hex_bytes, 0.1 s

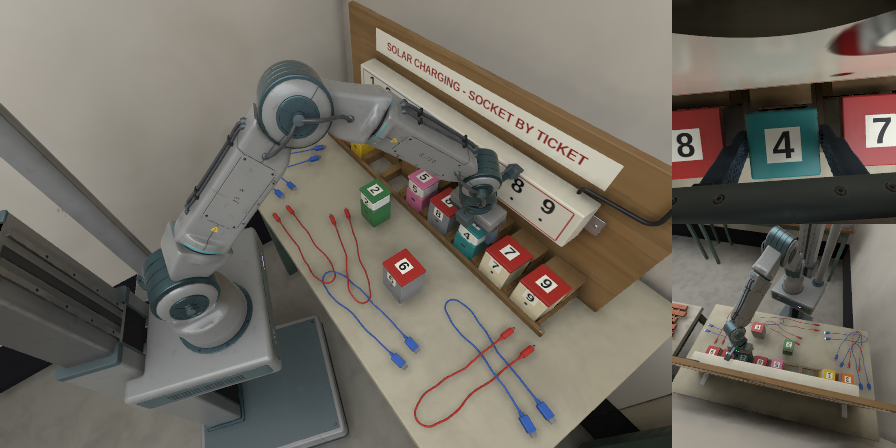R 256 687 474, 22 96 14, 54 0 -84, 70. Base. Camera 784, -8 80 59, 99 10 0

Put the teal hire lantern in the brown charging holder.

800800800800800800500800800800
